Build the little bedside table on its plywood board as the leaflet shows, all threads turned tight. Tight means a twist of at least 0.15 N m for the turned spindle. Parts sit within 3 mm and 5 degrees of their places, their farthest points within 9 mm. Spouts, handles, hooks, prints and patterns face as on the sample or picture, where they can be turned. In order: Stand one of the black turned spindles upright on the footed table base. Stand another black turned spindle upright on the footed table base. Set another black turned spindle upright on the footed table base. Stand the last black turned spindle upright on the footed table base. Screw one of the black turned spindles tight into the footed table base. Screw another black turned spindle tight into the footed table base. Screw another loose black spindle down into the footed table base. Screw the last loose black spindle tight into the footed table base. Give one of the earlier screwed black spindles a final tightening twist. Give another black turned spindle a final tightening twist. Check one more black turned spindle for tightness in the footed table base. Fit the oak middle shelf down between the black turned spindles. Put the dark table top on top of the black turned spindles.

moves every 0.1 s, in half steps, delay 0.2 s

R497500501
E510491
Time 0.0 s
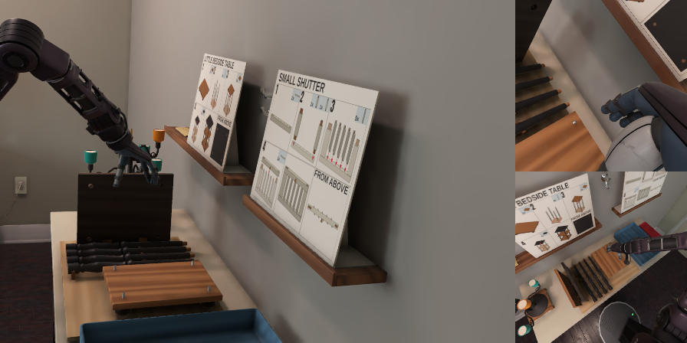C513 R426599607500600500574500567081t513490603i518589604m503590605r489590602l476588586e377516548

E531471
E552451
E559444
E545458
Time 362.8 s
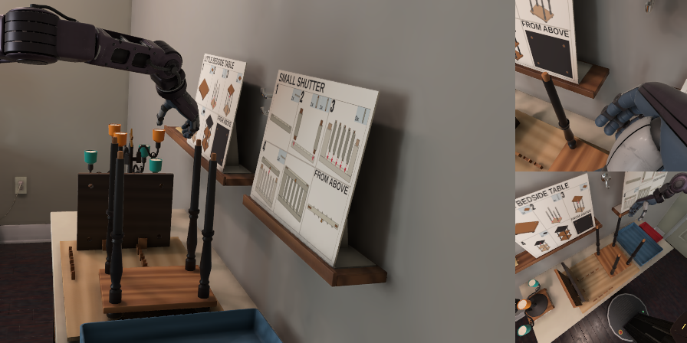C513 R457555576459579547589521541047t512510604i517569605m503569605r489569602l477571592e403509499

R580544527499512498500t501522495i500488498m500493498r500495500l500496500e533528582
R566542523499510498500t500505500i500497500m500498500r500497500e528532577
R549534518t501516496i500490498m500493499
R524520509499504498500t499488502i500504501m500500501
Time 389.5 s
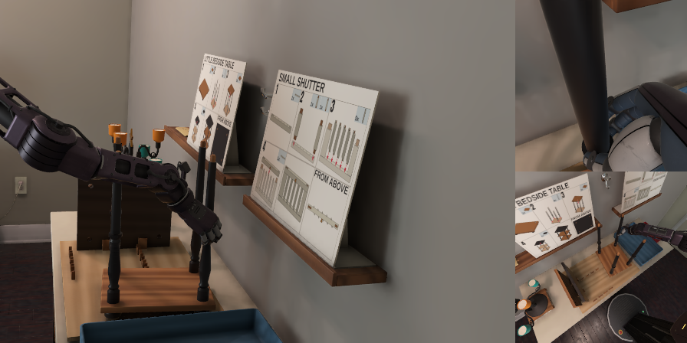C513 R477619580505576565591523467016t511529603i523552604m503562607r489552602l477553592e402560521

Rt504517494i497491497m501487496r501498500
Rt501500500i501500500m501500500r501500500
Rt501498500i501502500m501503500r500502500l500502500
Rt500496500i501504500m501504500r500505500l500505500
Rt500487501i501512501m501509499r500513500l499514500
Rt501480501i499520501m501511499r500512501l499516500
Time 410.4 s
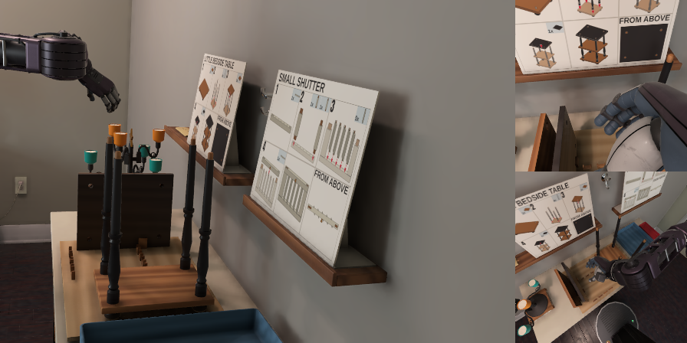C513 R394554648489577563598519495048t513509604i518570605m503570605r489571602l477571591e396521558

hold
R525502492500498500500e494486478
R557504483e484470454
R587508470500496500500e478476444
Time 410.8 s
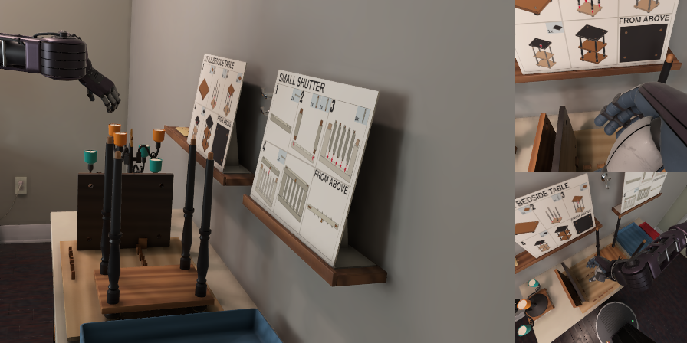C513 R394554648489577563598519495048t513509604i518570605m503570605r489571602l477571591e396521558

R604510463500496500500
R611510460500496500500
R615508462500496500500m500501500l500501500
R612510463499494502500
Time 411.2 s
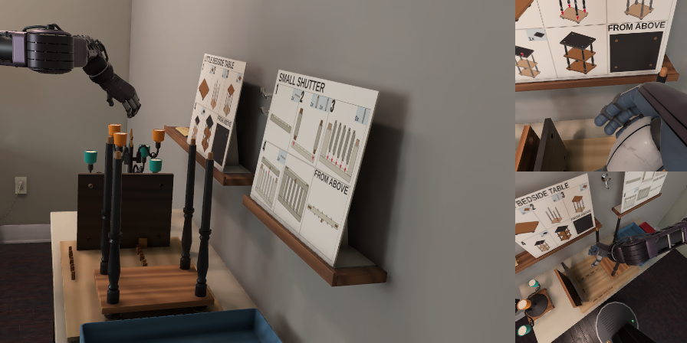C513 R412556642487577562598519497048t513509604i518570605m503570605r489571602l477571591e393518549

R612510463
R612510463498496499500
R612508463499496498500t500499500i499501500
R608508464500496500500e514504525
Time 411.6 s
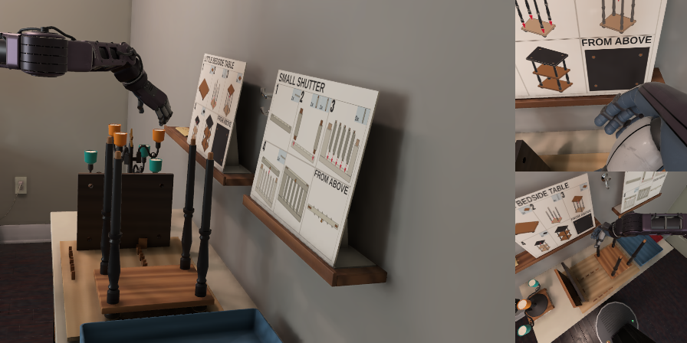C513 R434558634483577562598521501049t513509604i518570605m503570605r489571602l476572591e391519545

R601508466500496500500e516506533
R580508473e514510533
R555506482499498498500e509510526
R527502491e508502517
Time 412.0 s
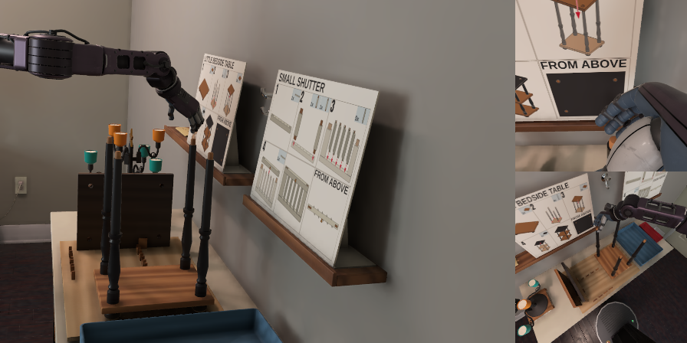C513 R456560627481577561598521504050t512508604i517571605m503571605r489571602l476572591e393520549

Re502502507
R498496501500500500500
hold
hold
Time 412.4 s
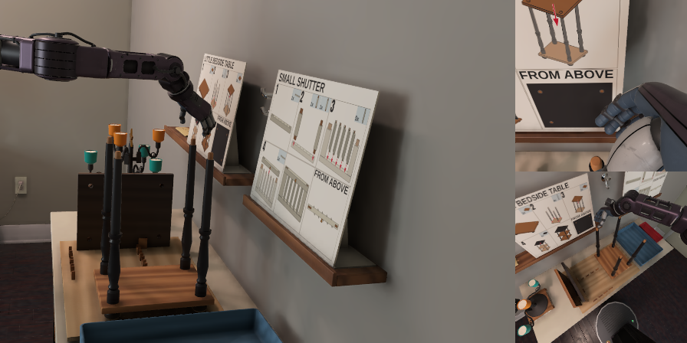C513 R461560625481577561598520504050t512508604i517571605m503571605r489571602l476572591e395521553

hold
R498528501
R498558501
R498590501
R496604501
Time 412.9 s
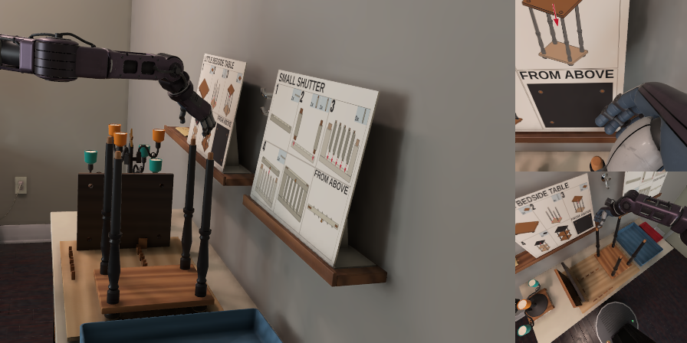C513 R461562625481577561598521505050t512508604i517571605m503571605r489571602l476572591e395522553

R495612503e500552516
R495616503e498554522
R496616501
R496614501
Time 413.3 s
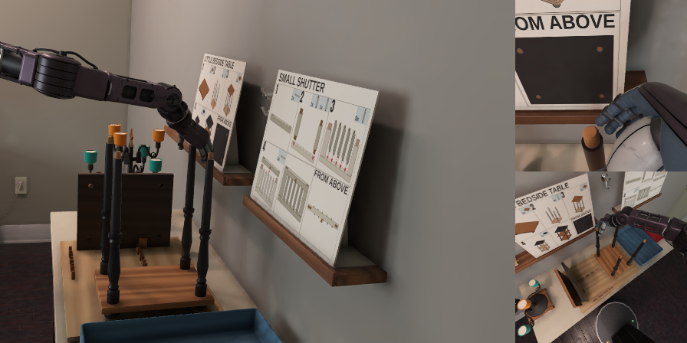C513 R461581625481577561598521505050t512508604i517571605m503571605r489571602l476572591e394532555

R498604501
R498592501t500501500r500498500l500498500
R498576501498500499500t501509500i500496500m500498500
R498562501t500504500m500496500r500497500l500497500
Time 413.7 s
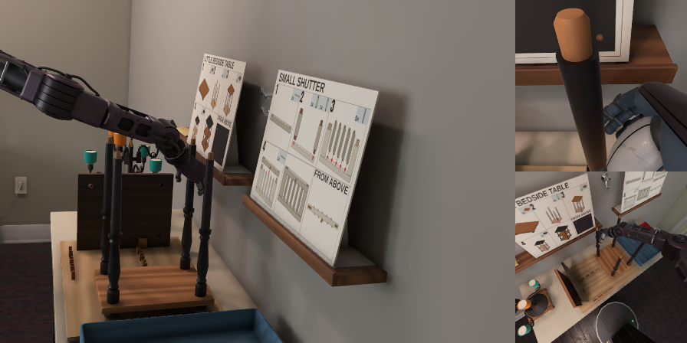C513 R461603625481577561598521505050t512508604i517571605m503571605r489571602l476572591e393544562

R498550501t501514499i500493500
R496542501t500499500i500499500
R496526501
R498510501
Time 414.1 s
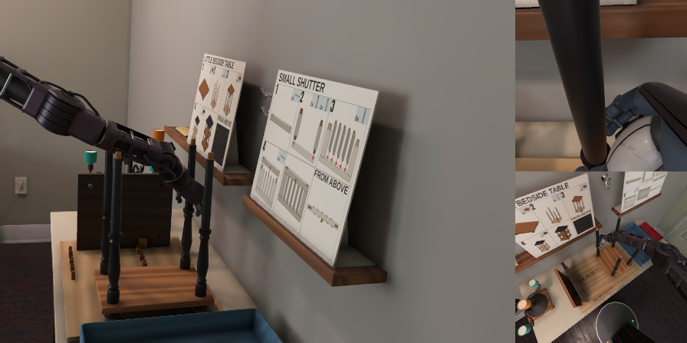C513 R461617625480577560598521505040t513515604i517566605m503567605r489568602l476569591e391553569

hold
hold
hold
hold
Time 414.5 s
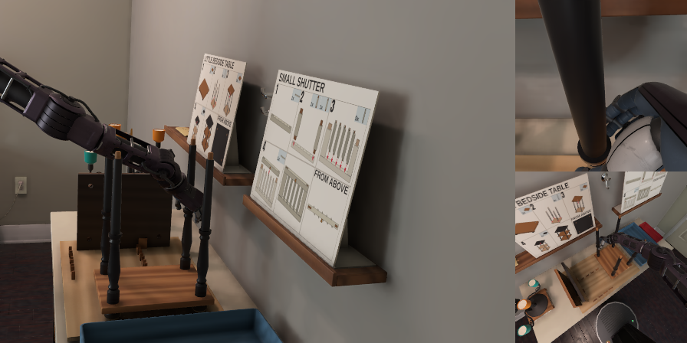C513 R461621625481577560598521505042t513512604i517567605m503567605r489568602l476569591e390555572

hold
R498496501
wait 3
Rt500505500i500495500m500495500r500495500l500493500
R496498501
Ri500495500m500495500r500495500l501493500
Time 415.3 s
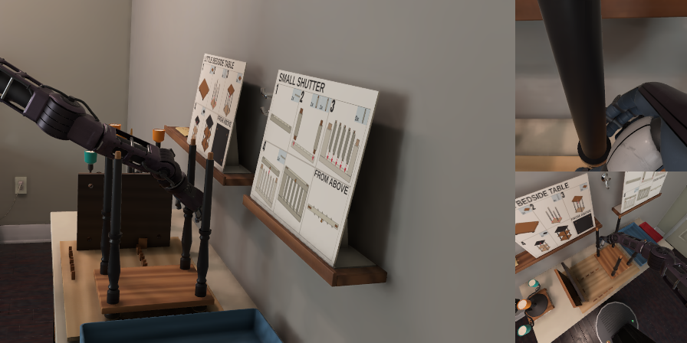C513 R461620625481577560598521505042t513512604i517567605m503567605r489567602l476569591e390555572

Rt500504500i500494500m500495500r500495500l501494500
Ri500494500m500495500r500496500l500494500
Rt500504500i500494500m500495500r500496500l500495500
Rt500499500i500500499m500495500r500496500l500495500
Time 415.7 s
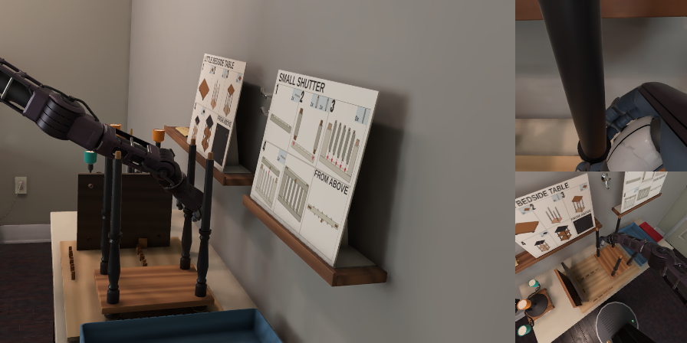C513 R461620625481577560598521505030t513518604i517560606m503560605r489561602l477559591e390555572

Rm500497500r500496500l500496500
Rt501517496i500488497m500496498r500494500
Rt503531489i500481495m501492497
Rt502528490
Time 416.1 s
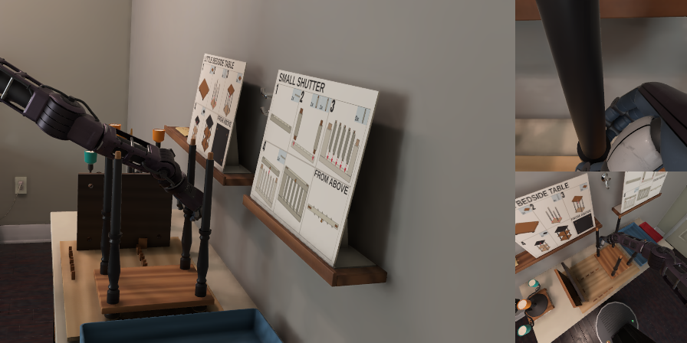C513 R461620625481577560598521505028t513517604i517560605m503557606r489556602l477554591e390555572

Rt503531488i499481494m501491496
Rt503531487i498480493m500490495
Rt503531487i498479493
Rt504532486m500489496
Ri500478492
R498498499500506500500t504533485i500477492
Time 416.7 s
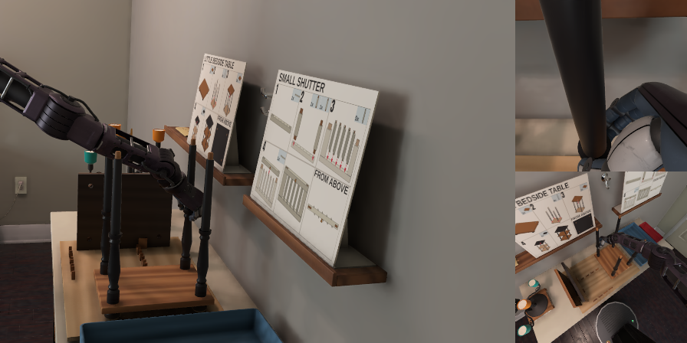C513 R461620625481577560598521505024t513521604i517559605m503557605r489552602l477553591e390555572

R498498501500510500500t503534485
R498498501500514500500
R496500501500514500500t504535483i500476491m501488495
R496500499500514500500t505537481i500475490m501487494e508480488
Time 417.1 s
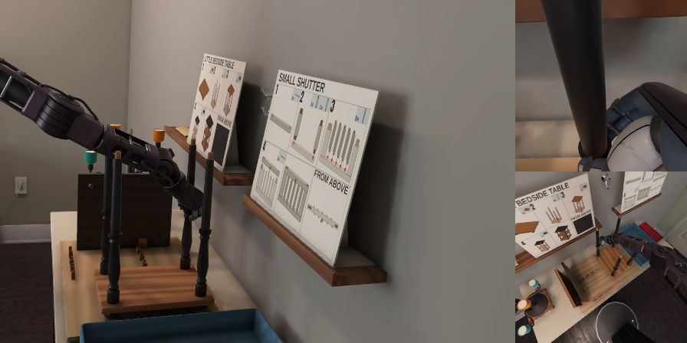C513 R461620625483577561598521501024t513522604i517559605m503557605r489552602l477553591e390555571

R496500499500514500500t506539479i500473489m501486494
R498500499500514500500t507539479
R496500499500514500500
R496500499499510502500
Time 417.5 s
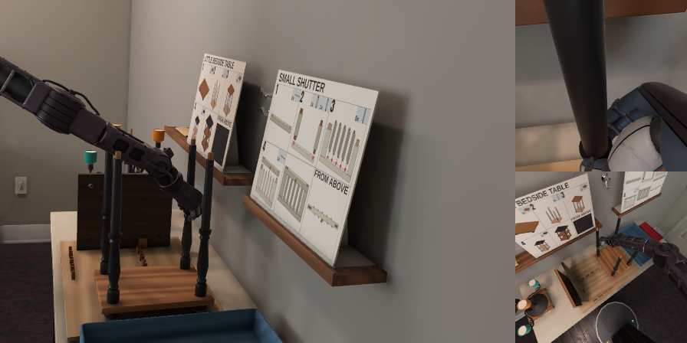C513 R461620625489577563598520491024t511522604i516559605m503558605r489552602l477553591e392551568

R498500499499508502500
hold
R498502499498506499500
R496502499498506499500t503535481i502472488m502485494
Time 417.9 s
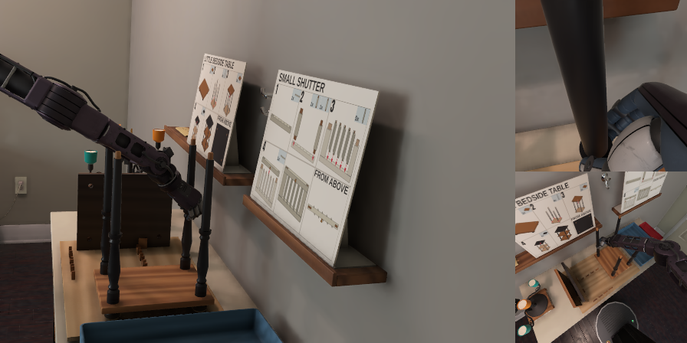C513 R461620625493577563597521485023t512523604i515559605m502557605r489552602l477553591e393549568

hold
R498502499500504500500
R498500501500506500500
hold
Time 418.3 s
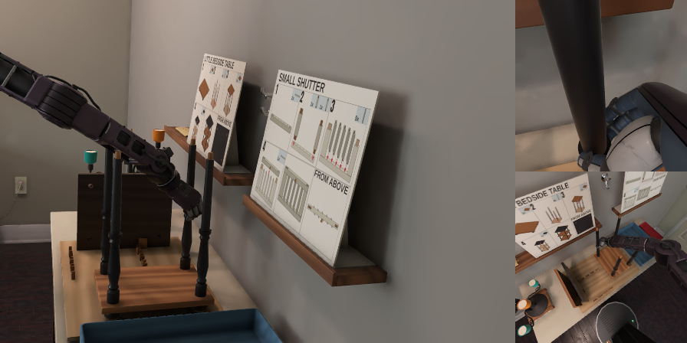C513 R461620625494577563596521483020t516525603i520558605m503557605r489552602l477553591e393548567

R498500501499506498500
hold
R498500501501506498500
R498502501500508500500t501534482m501484493
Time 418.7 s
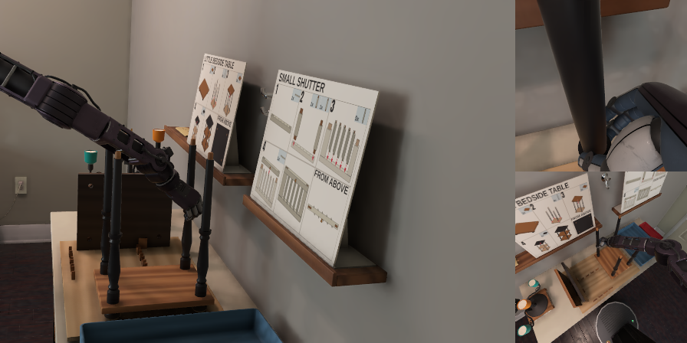C513 R461620625497577563595521479019t516525603i521557605m503557606r489552602l477553591e393548567

R498500501500512500500e499502498
R498500501499510498500
R498500501499508498500
R498500501499506498500
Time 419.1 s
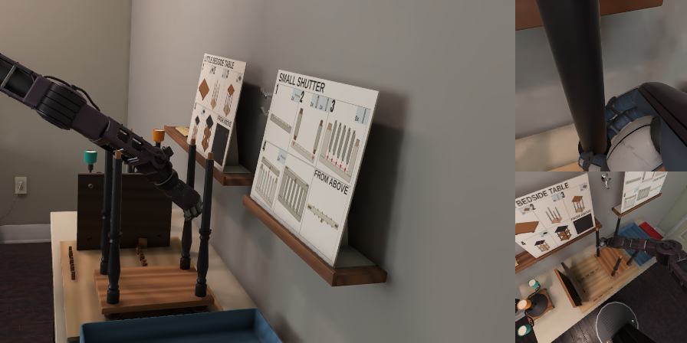C513 R461620625500577564594522474020t515525603i521557605m504558606r489552602l477553591e393548567

R498502501501506498500
R498500501501506498500
R498500501499506498500
hold
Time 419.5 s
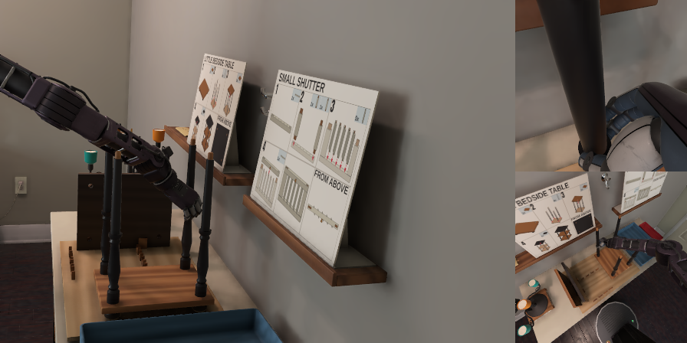C513 R461620625502577564593522471020t515525603i521557605m504558606r489552602l477553591e392549566

R498500501499504498500
R498500501499506498500
hold
R498500499499506498500
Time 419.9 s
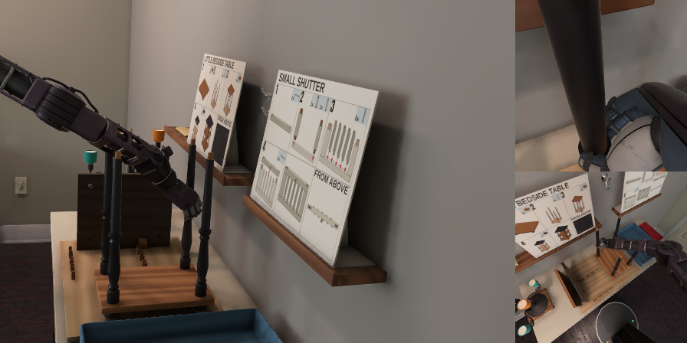C513 R461620625504577564592521468019t515525603i521557605m504558606r489552602l477553591e392549566

R498500499501506498500
hold
Rt501533483i496472487
hold
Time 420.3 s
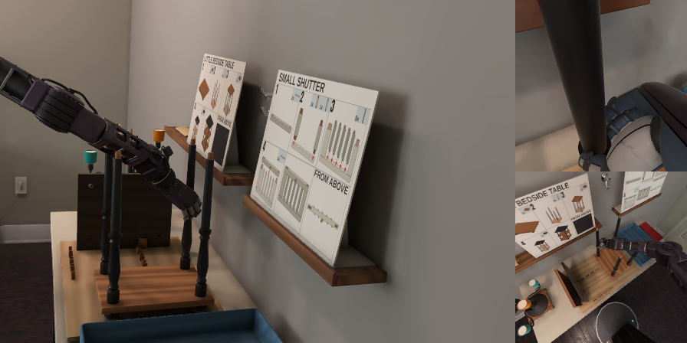C513 R461620625506577564591522465020t515525603i521557605m504558606r489552602l477553591e392550565

hold
hold
R496498501500500500500
hold
hold
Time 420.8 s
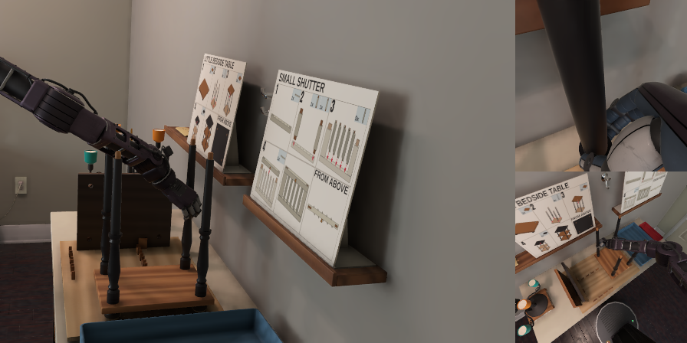C513 R461620625506577564591521465020t514525603i517558605m504558606r489552602l477553591e392550565

hold
Rt501522492i500482494m500489496
Rt500504499i500497499m500498499
Rt500498500i500502500m500502500r500502500l500502500
Rt500496500i499504500m501504500r500504500l500504500
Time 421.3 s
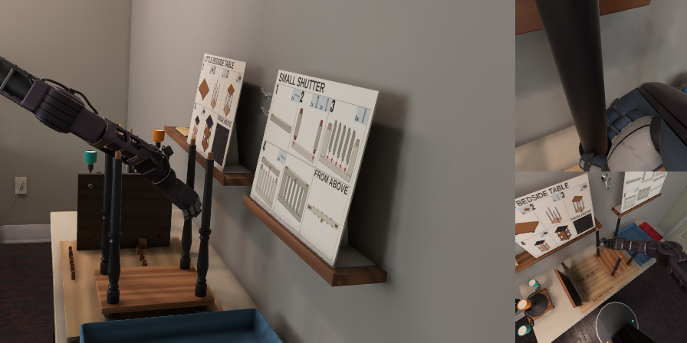C513 R461620625506576564591522465021t514525603i518558605m503558606r489552602l477553591e392550565

Rt499490500i499507499m501507499r500510500l500511500
Rt498485501i499511500m501511499r500511500l500512500
R499498502i500508500m500506499r500512500l501510500
Rt499494501i500501500l501506500
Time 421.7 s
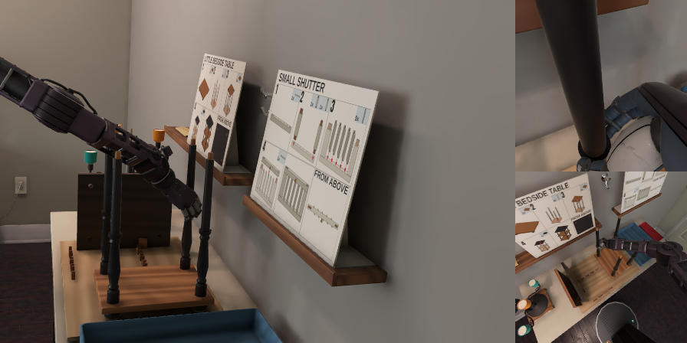C513 R460620625506577564591522465033t514518603i517565605m504564606r489558602l476560592e392550565

Rt500500501i501497500m499499500l500504500
hold
R498498501m500499500
hold
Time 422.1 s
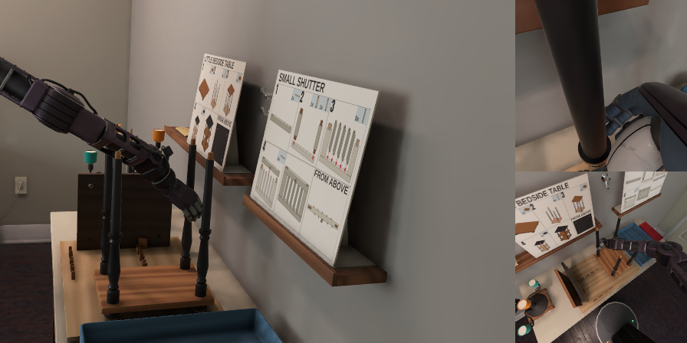C513 R461620625506577564591522465046t513510605i517568605m503569605r489568602l477569592e392550565

hold
R498500501498492499500
R498502501498484499500t500501500i500499500
R500502500498474499500
R500502500498470499500r500499500
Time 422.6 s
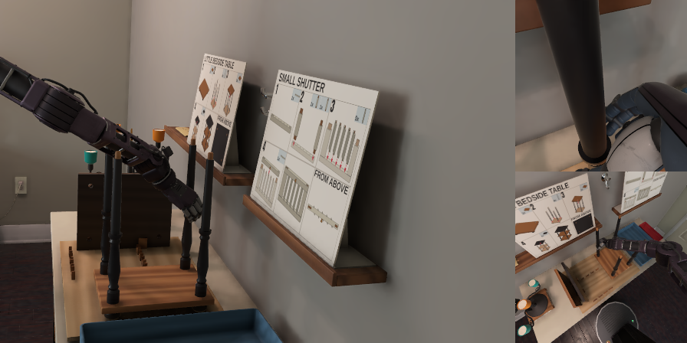C513 R461620625504577564592521468044t513511605i518567606m504568605r489568602l477569592e392550566

R504498501499468498500m500499500
R504498501499470498500l500499500
R502496501501470498500
R498498501500470500500
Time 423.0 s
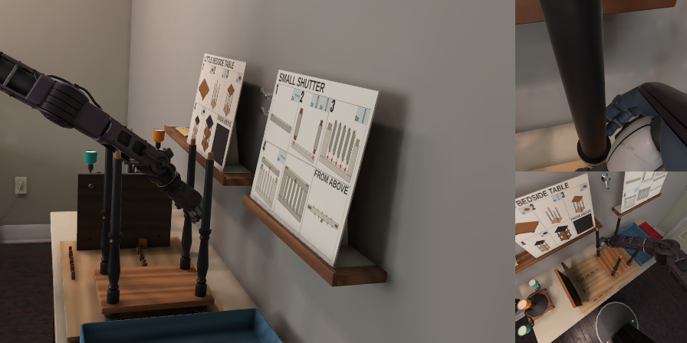C513 R461621625493578563597521486043t513512605i518567606m504567605r489567602l477569592e393548568

R498500501501474498500
R496500501501480498500
R495500503500488500500
hold
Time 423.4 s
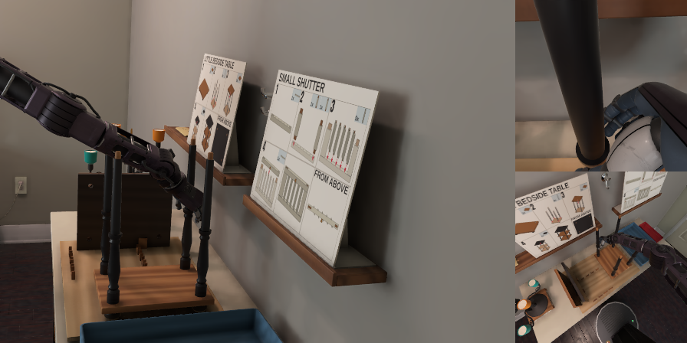C513 R461620625482577561598520504042t513512605i518567606m504567605r489567602l477569591e391553571

R498498501498498499500
hold
hold
Rt500505500i500495500m500495500r500495500l500494500
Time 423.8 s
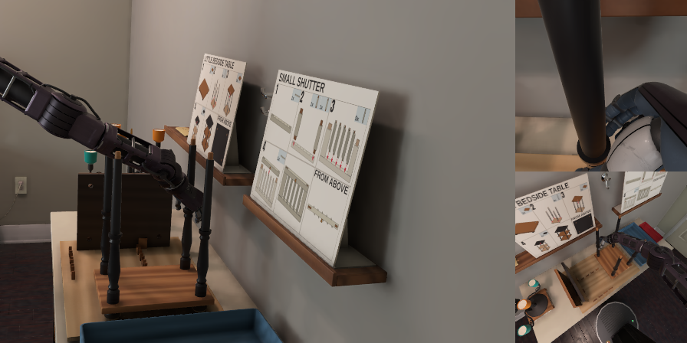C513 R461621625479578560598520507042t513512605i518567606m504567605r489567602l477569591e391554573

hold
Rt500505500i500494500m500495500r500495500l500494500
Rt500505500i500494500m500495500r500495500l500494500
Rt499505500i500494500m500495500r500495500l500494500
Rt499505500i500494500m500495500r500495500l500495500
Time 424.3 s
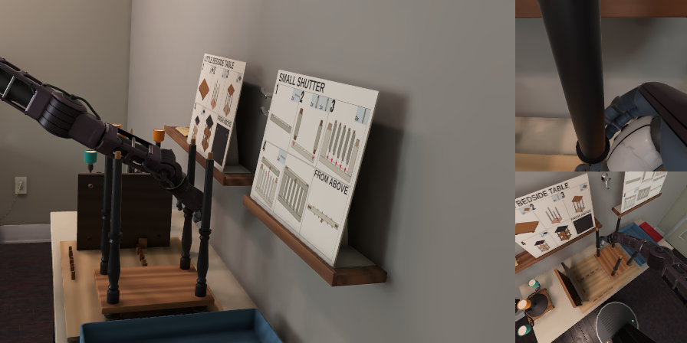C513 R461621625479578559598520507033t513516605i518562606m504562605r489563602l477563592e391554573

Rt500500499i500499499m500495500r500495500l500495500
Rm500495500r500495500l500495500
Rm500495500r500495500l500495500
Rt501516497i499491499m500498499r500496500l501498500
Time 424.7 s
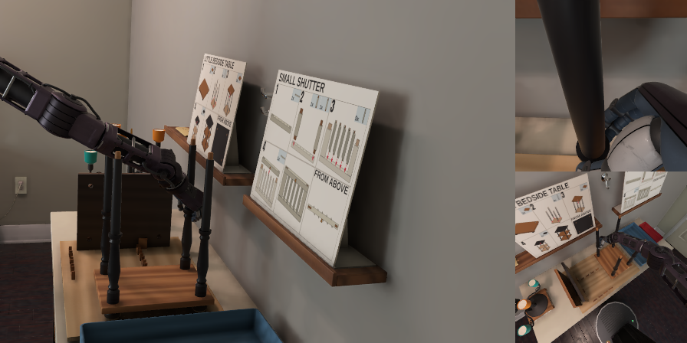C513 R461620625480578559598520507027t513518605i518559606m504557605r489557602l476556592e391554573

Rt503533489i499482496m500494497
Rt506545477i499475490m500489494
Rt506544476i499474489m500487494
Rt507544476i498472488m501485494r500498500l500499500
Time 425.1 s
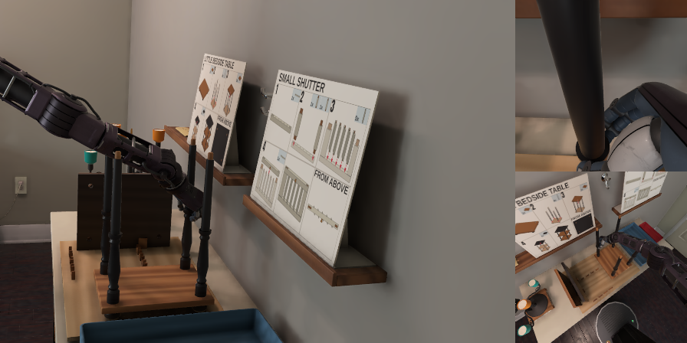C513 R461620625480578559598520507025t512520604i518558606m503556606r489551602l477552592e391554573

Rt507543476
Rr500499500
hold
hold
R497498503500504500500
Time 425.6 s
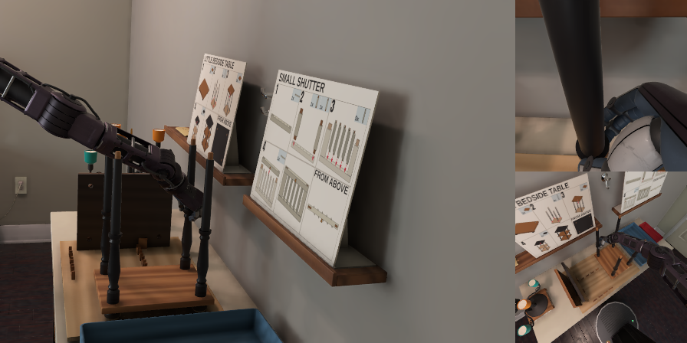C513 R461621625480578559598520507023t513521604i521557606m504556605r489549602l477551592e391554573

R497498503500508500500
R497498503502512501500
R497498503502512501500
R497498503500512500500
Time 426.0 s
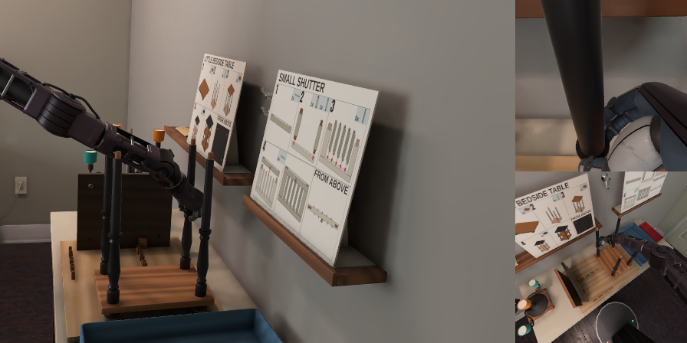C513 R461620625482578560598520504023t512521604i521557606m504556606r489550602l477551592e391554572

R497498503500514500500
R498498501500514500500t509542476m500484493
R498500501500514500500
R499500502500514500500
